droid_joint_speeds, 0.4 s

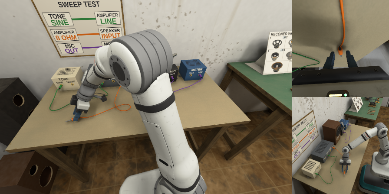R joints -32 21 107 47 49 -100, 453 390 848, -12 58 -81, -98 -19 1, 34. Torso joints 294. Base. Camera 5 131 1331, 71 -17 -68, -23 -97 0

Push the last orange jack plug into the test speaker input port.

[-0.01, 0.04, 0.01, 0.03, -0.04, -0.04, 0.70, 0.000, 0.000, 0.000, 0.000]
